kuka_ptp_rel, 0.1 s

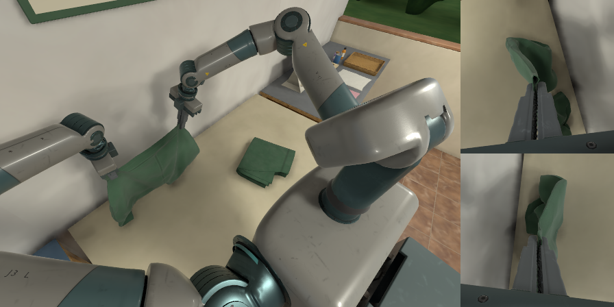R joints 120 14 -129 90 -67 49 141, 699 -33 353, 24 14 -96, -94 -20 -26, 3. L joints 122 48 -125 114 92 -65 152, 613 287 353, 25 0 -97, 97 0 25, 3. Torso joints 836. Base. Camera 58 263 955, 48 -45 -75, -64 -77 5

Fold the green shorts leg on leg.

R: PTP_REL {A1 -0.24, A2 0.23, A3 -0.99, A4 2.23, A5 -0.80, A6 -1.05, A7 1.72}
R: GRIP(0.0)
L: PTP_REL {A1 -1.56, A2 0.43, A3 0.27, A4 1.94, A5 -1.20, A6 0.00, A7 1.32}
L: GRIP(0.0)
